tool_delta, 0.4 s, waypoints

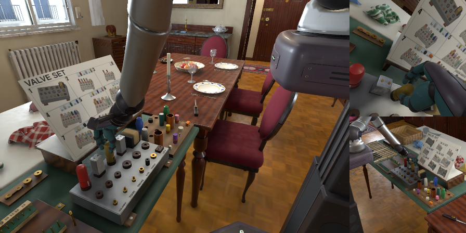R -222 421 532, -3 100 1, -82 -3 58, 24, tips 17 28 124, 24 64 125, 4 70 125, -10 43 56, -22 42 50. Base. Camera 558, 1 49 87, 100 -2 0

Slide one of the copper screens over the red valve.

R500500500500500500519t499490501i500511501m501506500r500499507l501498505
